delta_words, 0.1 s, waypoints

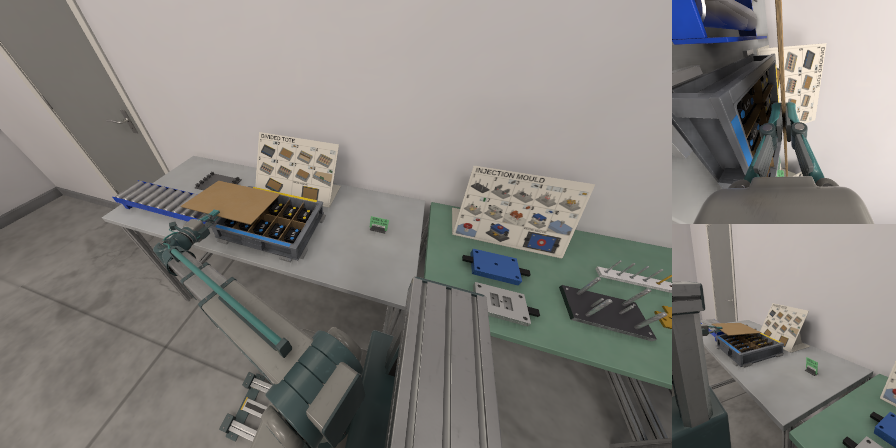R -489 669 735, 31 11 94, 3 -99 10, 3. Base. Camera 799, 0 70 71, 100 0 0

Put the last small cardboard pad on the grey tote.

R right 120 up 5 near 29 tipaway 0 close 3 B500500500
